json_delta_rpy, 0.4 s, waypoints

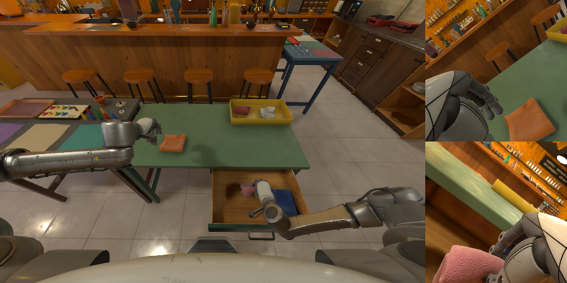R 432 -233 756, 37 -1 -93, 93 -2 37, 12, tips 15 32 135, 25 60 135, 6 61 135, -11 57 132. L 560 253 1033, 18 -1 -98, -98 1 -18, 42, tips 14 -22 134, 25 -79 135, 7 -80 135, -11 -80 131. Base. Head 0 50. Camera 131 0 1515, 64 0 -77, 0 -100 0

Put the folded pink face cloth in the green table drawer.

{"right": {"position": {"x": -26.2, "y": -0.7, "z": -25.7}, "rotation": {"roll": 0.0, "pitch": 7.2, "yaw": 0.0}, "grip": 0.00, "thumb": {"thumb_x": 3.0, "thumb_y": 23.0, "thumb_z": -7.0}, "index": {"index_x": -1.9, "index_y": -9.7, "index_z": -3.6}, "middle": {"middle_x": -0.2, "middle_y": -5.6, "middle_z": -1.9}, "ring": {"ring_x": 0.3, "ring_y": -2.2, "ring_z": -0.8}}, "left": {"position": {"x": 0.2, "y": 0.0, "z": -0.2}, "grip": 0.41, "thumb": {"thumb_x": -0.3, "thumb_y": -0.2, "thumb_z": -0.2}, "index": {"index_x": 0.0, "index_y": -0.6, "index_z": 0.0}, "middle": {"middle_x": 0.0, "middle_y": 0.7, "middle_z": 0.0}}}
